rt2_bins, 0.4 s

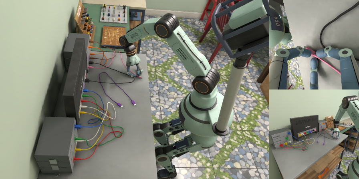R 314 -235 7, -34 40 -85, 56 -64 -53, 15, tips 0 -16 133, 13 7 132, -13 8 133. Base. Camera 481 932 1123, -9 -68 -73, -100 4 9

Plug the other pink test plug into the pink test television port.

0 130 129 129 128 128 128 235 128 128 128 125 126 128 132 126 128 128 128 128
